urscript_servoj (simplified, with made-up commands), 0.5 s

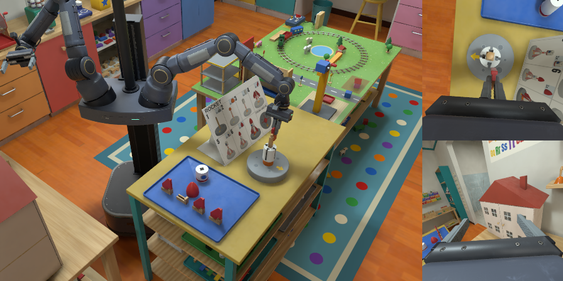R joints 16 -28 -77 125 55 84 51, 185 -435 431, 98 18 -7, 18 -98 -10, 110. L joints 79 41 14 56 -4 68 -101, 267 725 189, 19 -12 -97, -51 -86 1, 5. Torso joints 577. Base. Camera 1674 497 1328, -76 -3 -65, -5 100 0
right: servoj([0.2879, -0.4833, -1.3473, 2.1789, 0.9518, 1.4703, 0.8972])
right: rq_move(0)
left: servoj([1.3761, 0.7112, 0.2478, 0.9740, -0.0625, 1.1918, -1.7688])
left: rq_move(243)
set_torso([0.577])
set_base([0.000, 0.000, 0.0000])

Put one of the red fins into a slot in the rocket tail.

right: servoj([0.2894, -0.4834, -1.3461, 2.1797, 0.9524, 1.4693, 0.8970])
left: servoj([1.3484, 0.7746, 0.2472, 0.9004, -0.0847, 1.2054, -1.8009])
left: rq_move(255)
set_base([0.000, 0.000, -0.0004])
